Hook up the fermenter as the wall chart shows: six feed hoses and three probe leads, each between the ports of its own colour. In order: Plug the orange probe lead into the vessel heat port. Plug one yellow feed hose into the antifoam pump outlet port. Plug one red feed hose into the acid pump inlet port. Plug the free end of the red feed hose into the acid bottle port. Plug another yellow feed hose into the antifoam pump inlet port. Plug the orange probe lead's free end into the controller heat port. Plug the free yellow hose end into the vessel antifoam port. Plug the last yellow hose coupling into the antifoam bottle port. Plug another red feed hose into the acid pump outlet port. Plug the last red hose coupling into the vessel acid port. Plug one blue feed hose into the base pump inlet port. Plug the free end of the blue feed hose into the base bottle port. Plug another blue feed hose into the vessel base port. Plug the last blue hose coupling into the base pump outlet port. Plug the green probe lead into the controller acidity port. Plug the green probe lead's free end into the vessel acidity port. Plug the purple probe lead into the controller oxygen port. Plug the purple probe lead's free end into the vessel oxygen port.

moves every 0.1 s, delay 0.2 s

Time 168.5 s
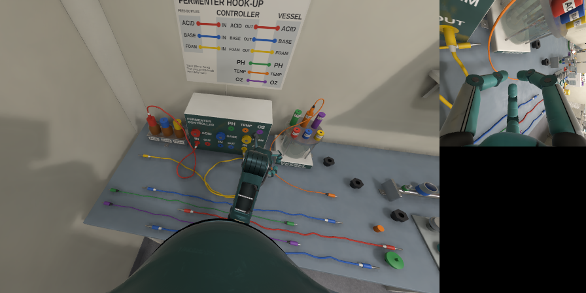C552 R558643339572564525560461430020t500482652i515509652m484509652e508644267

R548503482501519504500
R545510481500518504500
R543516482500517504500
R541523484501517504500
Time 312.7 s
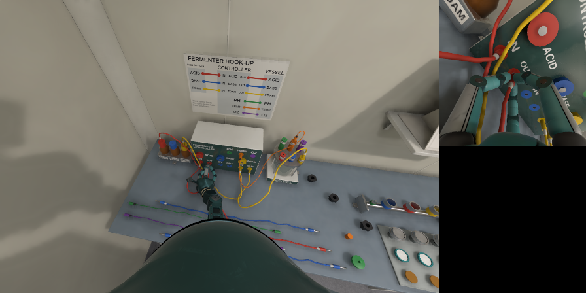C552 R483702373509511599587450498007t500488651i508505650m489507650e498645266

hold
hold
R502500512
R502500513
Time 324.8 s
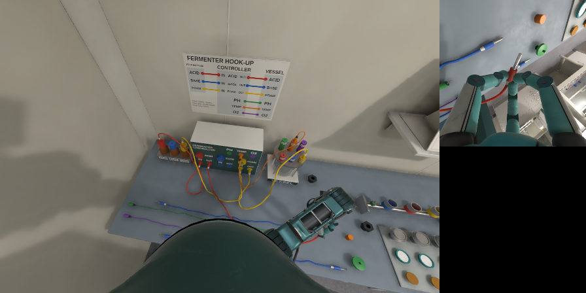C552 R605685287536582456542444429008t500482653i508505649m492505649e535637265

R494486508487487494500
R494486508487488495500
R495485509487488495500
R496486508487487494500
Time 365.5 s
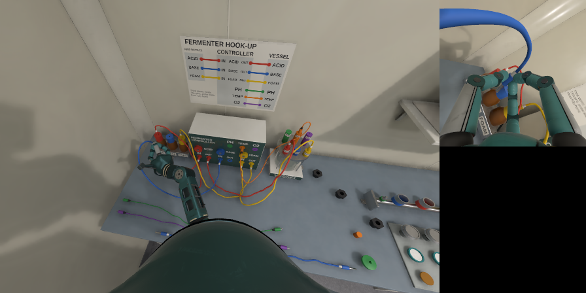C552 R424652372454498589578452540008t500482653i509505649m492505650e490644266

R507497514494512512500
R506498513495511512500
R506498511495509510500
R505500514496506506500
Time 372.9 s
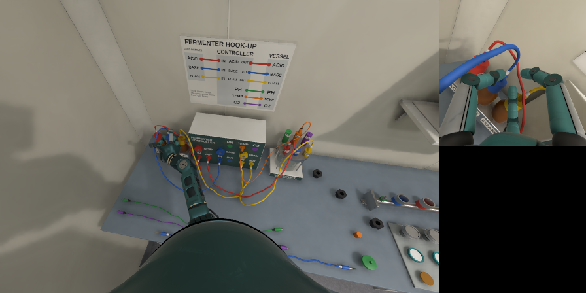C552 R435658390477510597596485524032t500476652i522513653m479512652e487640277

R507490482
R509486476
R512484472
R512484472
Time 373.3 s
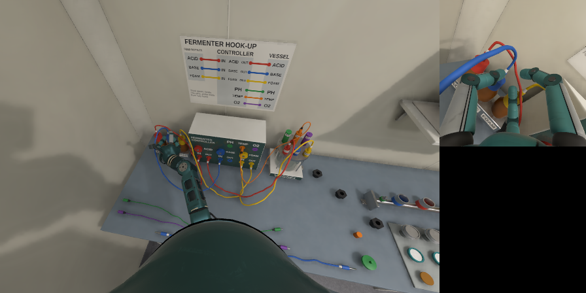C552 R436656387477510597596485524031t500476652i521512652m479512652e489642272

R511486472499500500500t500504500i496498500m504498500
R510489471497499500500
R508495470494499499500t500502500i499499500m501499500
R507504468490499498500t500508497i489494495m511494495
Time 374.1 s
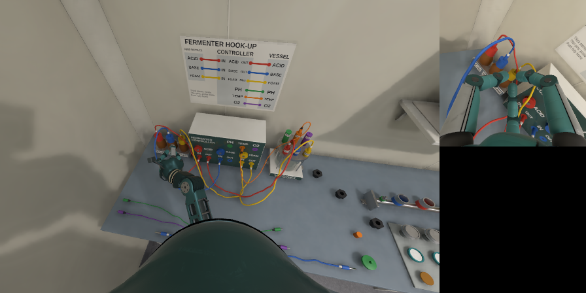C552 R445650359475526593595487529014t500484651i513507650m487507650e497648249

R502514465482499497500m495503503
R502513465482499496500t500499501
R502513465482499496500
R502512465482499496500
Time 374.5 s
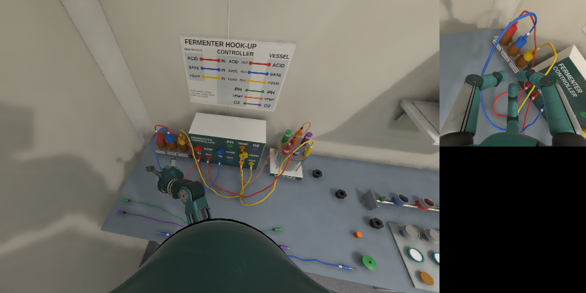C552 R446657343475551582593490534020t500481653i515509652m485509652e499648243

R502512464482499496500
R503512465482499496500
R502512465482499496500
R502512464482499496500
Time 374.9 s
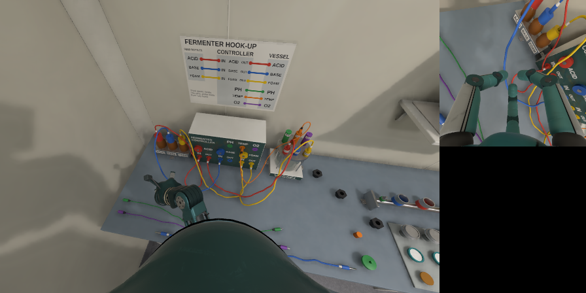C552 R447662328478570567593494537021t500481653i516509652m484509653e500648240

R502513464482499495500
R502514465482499495500
R502515466483500495500
R502517467483500495500
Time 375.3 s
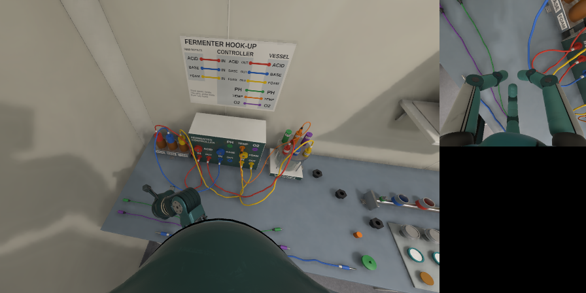C552 R449669310483589543592499540021t500481653i516509652m484509653e501648239

R502520468482500495500
R502522470482499495500
R502522474484499495500
R501519479487500496500
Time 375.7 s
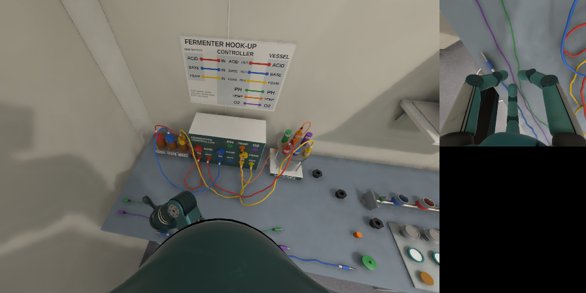C552 R450677294490598518592502540021t500481653i516509652m484509653e502648239

R501513486491500498500
R500506495
hold
hold
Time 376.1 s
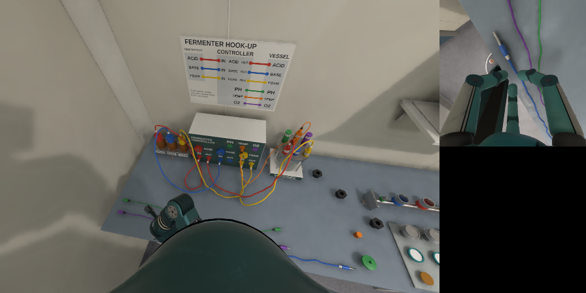C552 R451685284496600498592504540021t500481653i516509652m484509653e502647238

hold
R500500500
R500501500
R500509499
R500517499500501500500
R500521499
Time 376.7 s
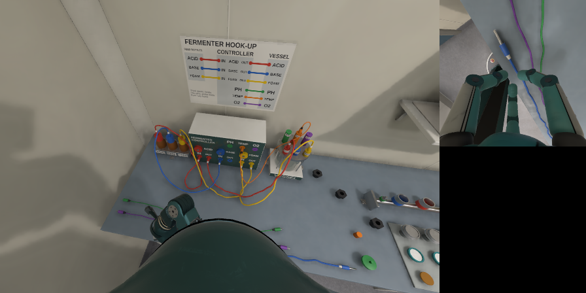C552 R451686284496600498592505540021t500481653i516509652m484509653e502647238

R500521499501501500500
R500518499
R499513499
R499510500
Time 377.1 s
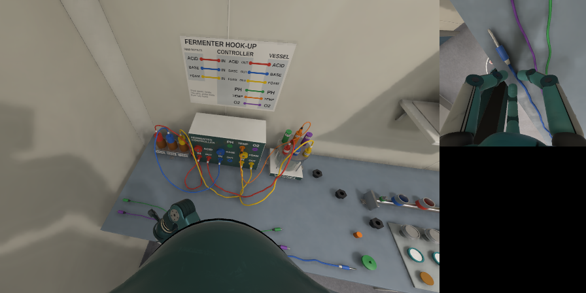C552 R450695283496600498592505539021t500481653i516509652m484509653e504647236

R500508500
hold
Rt500505500i496498501m503498501
hold
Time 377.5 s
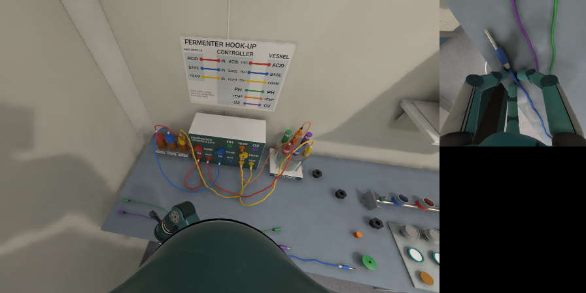C552 R450699284496600499592505538021t500481653i516509652m484509652e504647236

Rt500505500i496498500m504498500
Rt500505500i496497500m504498500
Rt500505500i496498500m504498500
Rt500506500
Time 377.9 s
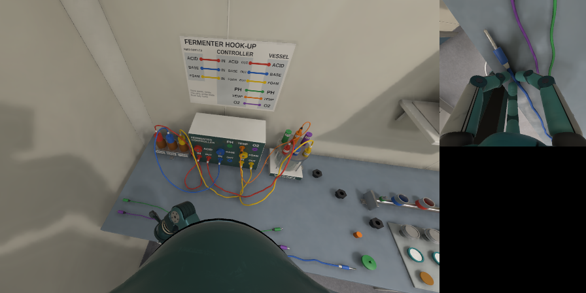C552 R450698284496600499592504538011t500486653i512507652m488507652e504647236

Rt500506499i495497500m504498500
Rt500507499m505497500
Rt500503499
Ri498499499m506496499
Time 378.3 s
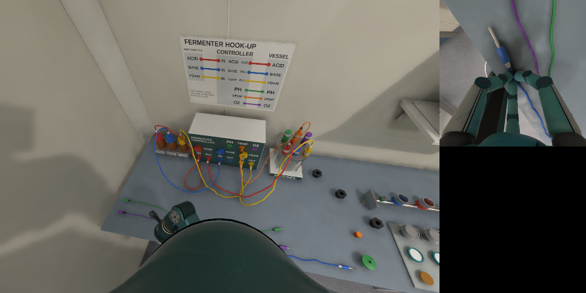C552 R450698284496600499592504538007t500490654i511506653m489506653e504647236

Rt500502498m507496499
Rt500505498i496498498m503498498
Rt500512494i486492492m512493492
Rt500520489i476486485m521488485
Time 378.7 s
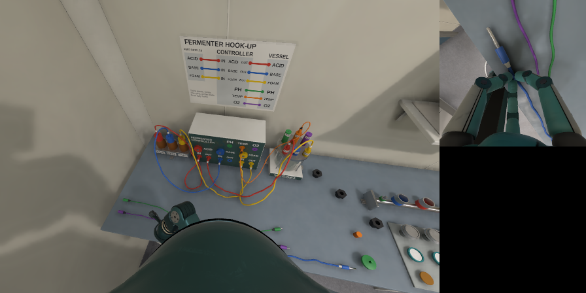C552 R450698284496600499592504539006t500490654i512507654m491505654e504647236

Rt500524485i471483479m527485479
hold
R500500497
R500493497
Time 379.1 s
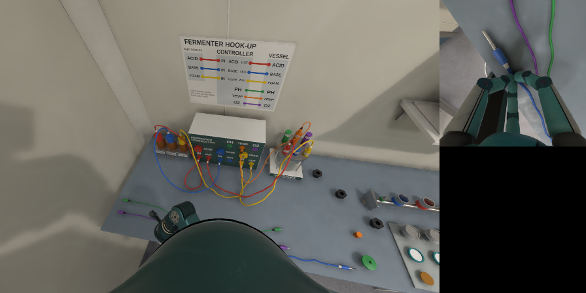C552 R450698284496600499592504538000t500495652i510506653m494503652e504647235

R499481499
R499468501
R500471501
R501486500
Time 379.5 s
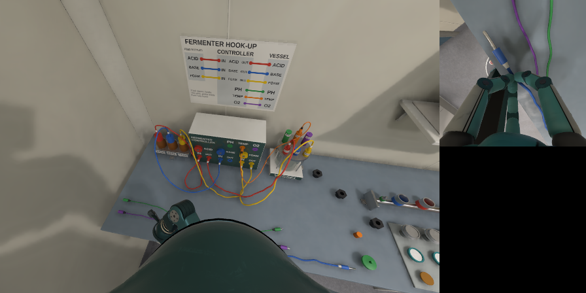C552 R450693283496600499592505538000t500495652i510506653m494504652e504647236

hold
hold
hold
hold
hold
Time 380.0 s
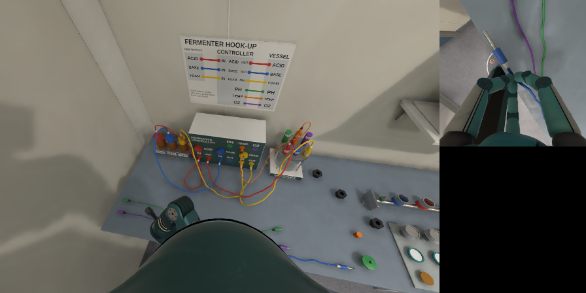C552 R450687283496600499592505538000t500495652i510506653m494503652e503647237

R499500501
hold
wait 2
R499487504499503502500
R499472508499505505500
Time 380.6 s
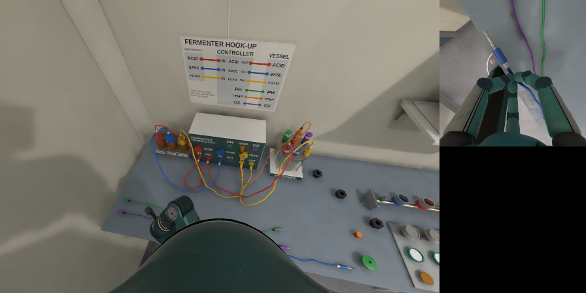C552 R450687284496600498592505538000t500495652i510506653m494503652e503647237

R500461512500507507500
R502454515500508507500
R507453517501510507500
R512454519501512508500
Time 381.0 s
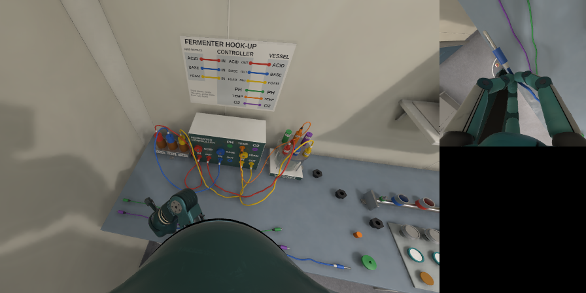C552 R450674287488599498594512530000t500495652i510506653m494503652e501648240

R516459521501514508500
R519464524501515507500
R521472527501516507500
R522479530501516507500
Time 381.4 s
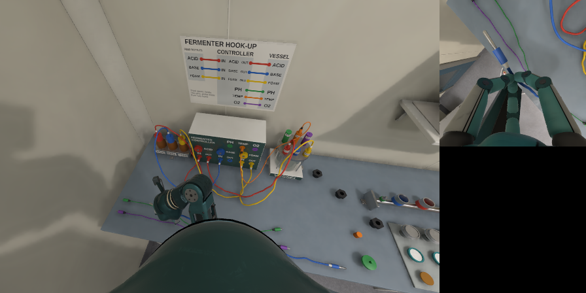C552 R455654296476597504596524512000t500495652i510506653m494504652e498648248

R522485531500516507500
R522490531500517508500
R522496531500517508500
R523500530500516508500
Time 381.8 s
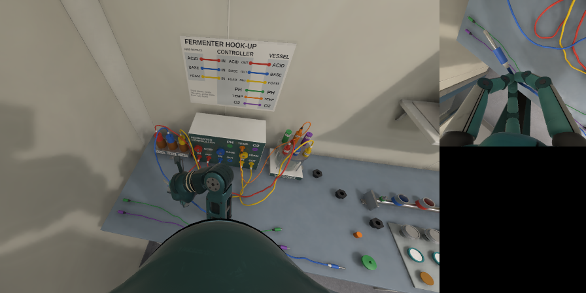C552 R465645310466593511593535489000t500495652i510506653m494504652e499647256

R523504528501516508500
R524507527501517508500
R525512524500517508500
R526515522501517507500
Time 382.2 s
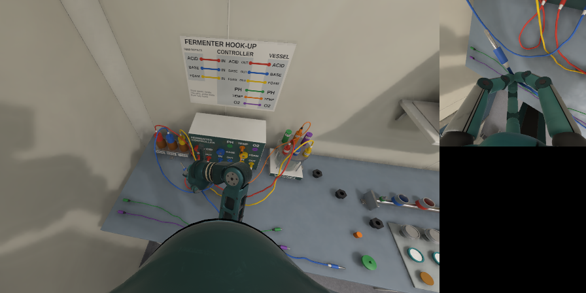C552 R475646323458588521582547467000t500495652i510506653m494504652e502647257

R526518519501517507500
R525522516500517507500
R525525513500518506500
R524527510500518506500
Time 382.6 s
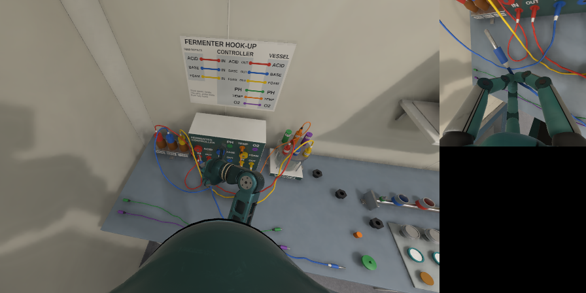C552 R486652333454583532565556448000t500495652i510506653m494504652e503647253

R522530509500517506500
R520532509500517506500
R518535509500517506500
R517537510500518505500
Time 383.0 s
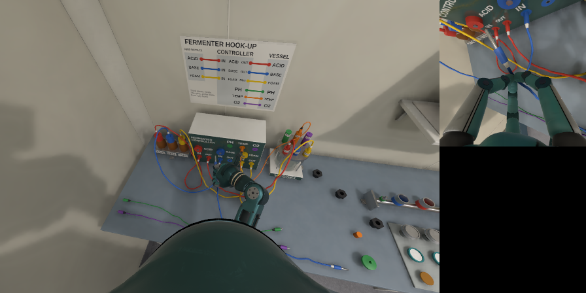C552 R496665338456579543543561433000t500495652i510506653m494504652e500648246

R515539513499518505500
R512540516498516506500
R508536516498513505500
R505529514498511503500
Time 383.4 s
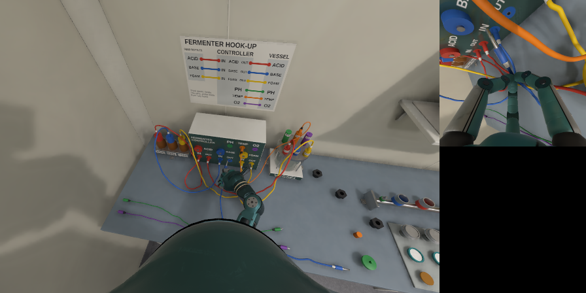C552 R504681343461575553518563424000t500495652i510506653m494504652e498648241

R502516508
R500505503500502500500
hold
hold
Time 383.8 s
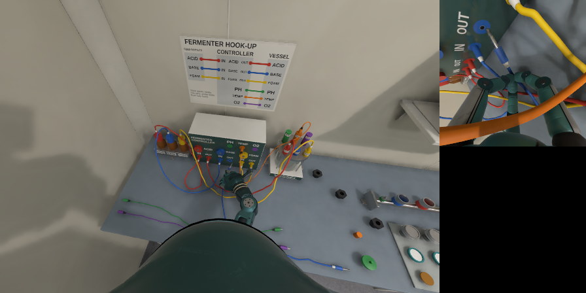C552 R506692348465575556505561421000t500495652i509505653m494504652e499648243

hold
hold
hold
hold
